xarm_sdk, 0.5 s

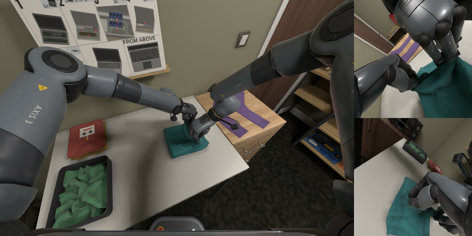R 480 -100 93, 0 5 -100, -24 97 5, 0, tips 13 38 124, 24 49 124, 6 52 126, -13 48 121. L 594 -64 85, 7 -1 -100, -29 96 -3, 0, tips 16 -38 124, 24 -54 126, 6 -52 125, -13 -47 121. Base. Head 0 49. Camera 129 0 640, 66 0 -75, 0 -100 0
right.set_servo_cartesian([480.4, -99.9, 92.7, 177.2, 0.7, -165.9])
right.set_gripper_position(0)
right.move_thumb(13.0, 37.9, 123.7)
right.move_index(23.6, 49.0, 124.5)
right.move_middle(5.6, 52.3, 126.1)
right.move_ring(-12.6, 47.7, 120.5)
left.set_servo_cartesian([593.9, -64.2, 85.1, -178.1, 3.7, -163.1])
left.set_gripper_position(0)
left.move_thumb(16.4, -37.8, 124.0)
left.move_index(24.1, -53.9, 125.7)
left.move_middle(5.6, -51.9, 125.4)
left.move_ring(-12.6, -47.3, 121.3)
base.move(0.0, 0.0, 0.0)
head.move(0.0, 48.7)

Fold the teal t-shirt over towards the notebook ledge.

right.set_servo_cartesian([486.9, -121.3, 59.1, 178.9, 1.0, -165.9])
right.move_thumb(21.5, 75.2, 104.8)
right.move_index(21.8, 27.3, 113.2)
right.move_middle(5.6, 38.9, 118.8)
right.move_ring(-12.2, 48.4, 120.5)
left.set_servo_cartesian([599.7, -86.1, 52.8, -177.8, 1.4, -163.3])
left.move_thumb(21.6, -74.4, 104.5)
left.move_index(22.1, -29.7, 113.7)
left.move_middle(5.6, -38.6, 118.4)
left.move_ring(-12.1, -47.3, 121.3)
